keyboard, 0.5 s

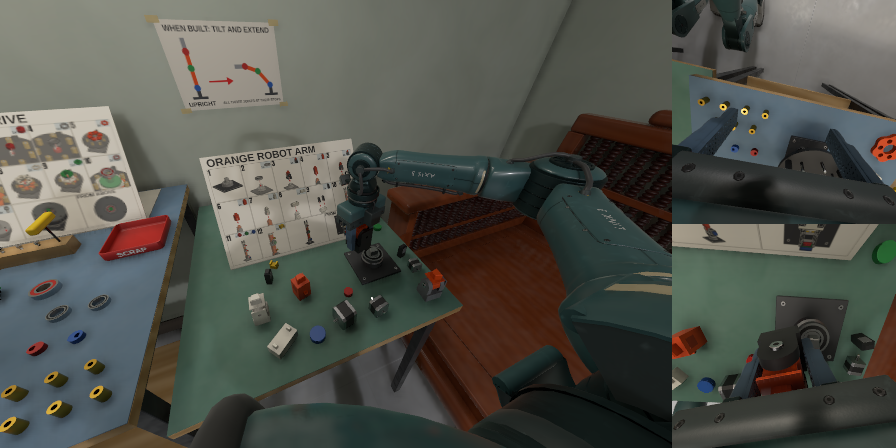R 58 385 422, 0 100 0, 78 0 62, 43. L -456 242 -6, 0 100 0, -93 0 -37, 110. Base. Head -22 38. Camera 483, 0 62 79, 100 0 0

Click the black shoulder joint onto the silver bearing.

R> d37 f11 w10 e15 x10
